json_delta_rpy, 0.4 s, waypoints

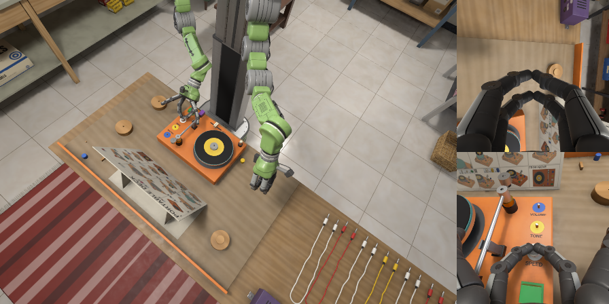R 437 84 115, 76 14 -63, 11 -99 -8, 126, tips 18 -98 131, 18 104 128, -18 7 146, -18 -7 146. L 543 587 274, 32 27 -91, 94 -4 33, 0, tips 19 5 146, 18 -8 146, -18 -5 146, -18 8 146. Base. Camera 873 589 1114, -39 -19 -90, -61 78 10

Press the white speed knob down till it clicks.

{"right": {"position": {"x": 0.0, "y": -0.9, "z": -10.7}, "rotation": {"roll": -0.1, "pitch": 0.2, "yaw": 0.0}, "thumb": {"thumb_x": 0.0, "thumb_y": -0.1, "thumb_z": -0.1}, "index": {"index_x": 0.0, "index_y": 0.2, "index_z": -0.6}, "middle": {"middle_x": 0.0, "middle_y": -3.0, "middle_z": -1.1}, "ring": {"ring_x": 0.0, "ring_y": 1.2, "ring_z": -0.4}}, "left": {"position": {"x": 0.1, "y": -0.1, "z": 0.4}, "rotation": {"roll": 0.0, "pitch": -0.2, "yaw": 0.0}, "thumb": {"thumb_x": 0.0, "thumb_y": -2.4, "thumb_z": -1.7}, "index": {"index_x": 0.0, "index_y": 4.1, "index_z": -1.3}, "middle": {"middle_x": 0.0, "middle_y": 4.1, "middle_z": -1.4}, "ring": {"ring_x": 0.0, "ring_y": -3.3, "ring_z": -1.4}}, "base": {"forward": 0.1, "left": 0.5, "turn_left": 0.0}}
